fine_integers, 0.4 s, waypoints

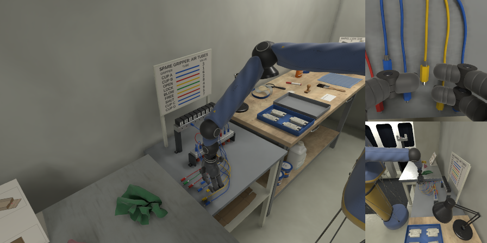R 665 102 42, 0 1 -100, -98 20 0, 14, tips 0 -19 159, 15 18 160, -15 18 160. Base. Camera 176 684 941, 63 -55 -54, -69 -72 -7
66484,10169,4174,-19775,24340,46,1434,0,-1903,15858,1517,1799,16009,-1517,1763,16022,0,0,0

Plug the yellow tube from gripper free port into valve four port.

66409,9712,525,-19962,24214,17,1467,0,-1946,15909,1517,1788,16016,-1517,1751,16029,5,3,-1
